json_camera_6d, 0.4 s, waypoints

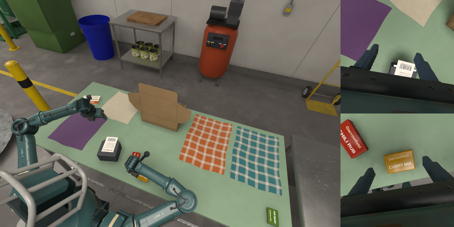R -167 344 994, 7 49 87, 91 32 -26, 104. L -452 29 1063, -2 34 94, 100 3 2, 78. Base. Camera 1857, 2 -68 -74
{"right": {"position": [-0.167, 0.344, 0.994], "rotation": [0.404, -0.808, 0.429, 0.912, 0.319, -0.258], "gripper": 0.104}, "left": {"position": [-0.452, 0.029, 1.063], "rotation": [0.022, -0.941, 0.338, 0.999, 0.029, 0.016], "gripper": 0.078}, "base": [0.000, 0.000, 0.000]}

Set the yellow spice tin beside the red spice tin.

{"right": {"position": [-0.168, 0.379, 1.032], "rotation": [0.405, -0.815, 0.415, 0.911, 0.321, -0.259], "gripper": 0.104}, "left": {"position": [-0.342, 0.137, 1.066], "rotation": [0.163, -0.878, 0.450, 0.987, 0.138, -0.088], "gripper": 0.078}, "base": [0.000, 0.000, 0.000]}
